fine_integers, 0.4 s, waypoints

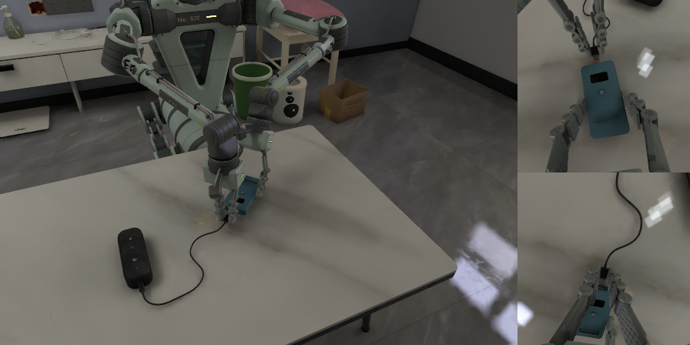R 726 -126 50, 0 1 -100, -70 -71 0, 14. L 646 -44 47, 35 -36 -87, -71 -71 0, 67. Camera 1332 -316 688, -71 32 -62, 40 92 2
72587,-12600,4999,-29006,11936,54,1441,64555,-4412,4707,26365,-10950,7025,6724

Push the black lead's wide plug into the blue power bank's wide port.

72068,-11933,4955,-29025,11925,-15,0,64547,-4435,4789,26265,-10976,7065,5744
